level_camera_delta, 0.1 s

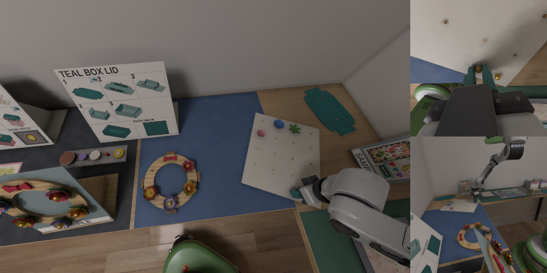R 344 552 18, 0 100 0, 96 0 28, 20. Base. Head 29 66. Camera 576, 0 91 41, 100 0 0

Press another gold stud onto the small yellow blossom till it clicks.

R500500500500500500480 B500500500
